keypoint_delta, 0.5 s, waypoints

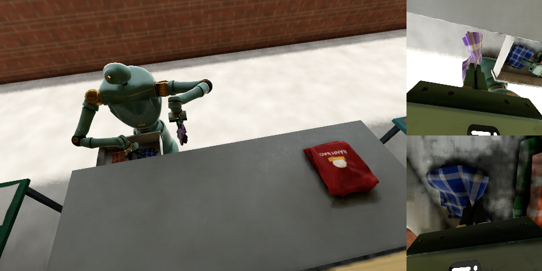R -536 1275 840, 40 91 6, -90 41 -15, 7. L -196 985 862, 0 100 0, -99 0 -14, 3. Base. Camera 1955, -3 78 62, 100 4 0

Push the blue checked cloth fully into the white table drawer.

R506479500491505499490503499 L500500500504500500495500499
